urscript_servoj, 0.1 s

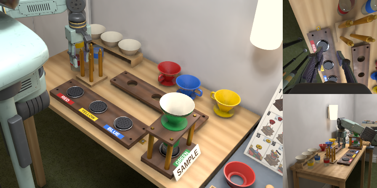R joints -89 109 67 125 61 97 61, 549 119 165, 0 0 -100, 97 -23 0, 41. Torso joints 602. Base. Camera -180 -765 906, 62 48 -62, 65 -76 6
servoj([-1.5523, 1.9069, 1.1651, 2.1843, 1.0581, 1.6871, 1.0720])
rq_move(167)
set_torso([0.602])
set_base([0.000, 0.000, 0.0000])

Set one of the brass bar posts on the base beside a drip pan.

servoj([-1.4771, 1.9467, 1.1660, 2.0391, 1.0498, 1.7323, 0.9649])
rq_move(198)
set_torso([0.603])
set_base([0.000, 0.000, 0.0001])
